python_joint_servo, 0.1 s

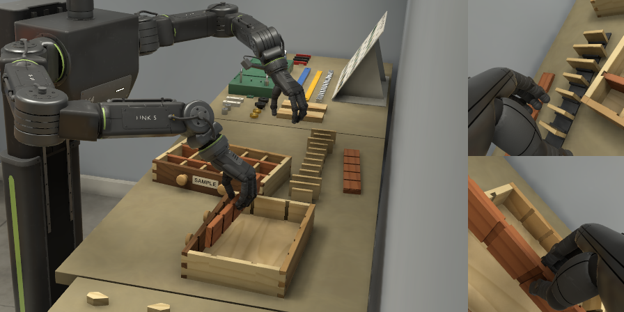R joints 87 45 -94 100 60 -56 44, 591 -140 101, 2 -2 -100, 94 35 1, 5, tips 14 29 104, 18 48 106, 4 46 105, -10 44 102, -22 42 91. L joints 100 79 -99 122 73 -57 33, 483 294 149, 0 0 -100, -97 26 0, 59, tips 13 -3 104, 18 -75 106, 3 -75 106, -10 -75 102, -23 -77 91. Torso joints 719. Base. Camera 1194 -1267 720, -45 81 -38, 87 50 4
right.servo_j([1.522, 0.777, -1.634, 1.742, 1.052, -0.979, 0.771])
right.gripper.move(0.005)
right.move_thumb(0.014, 0.029, 0.104)
right.move_index(0.018, 0.048, 0.106)
right.move_middle(0.004, 0.046, 0.105)
right.move_ring(-0.010, 0.044, 0.102)
right.move_little(-0.022, 0.042, 0.091)
left.servo_j([1.737, 1.380, -1.723, 2.124, 1.270, -1.001, 0.579])
left.gripper.move(0.059)
left.move_thumb(0.013, -0.003, 0.104)
left.move_index(0.018, -0.075, 0.106)
left.move_middle(0.003, -0.075, 0.106)
left.move_ring(-0.010, -0.075, 0.102)
left.move_little(-0.023, -0.077, 0.091)
torso.move(0.719)
base.move(0.000, 0.000, 0.000)

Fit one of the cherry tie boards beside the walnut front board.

right.servo_j([1.503, 0.806, -1.637, 1.768, 1.022, -0.907, 0.719])
right.gripper.move(0.000)
right.move_thumb(0.012, 0.067, 0.080)
right.move_index(0.015, 0.020, 0.090)
right.move_middle(0.004, 0.036, 0.099)
right.move_ring(-0.010, 0.039, 0.100)
right.move_little(-0.021, 0.040, 0.090)
left.move_thumb(0.013, -0.004, 0.104)
left.move_index(0.018, -0.076, 0.106)
left.move_middle(0.003, -0.076, 0.106)
left.move_ring(-0.010, -0.076, 0.102)
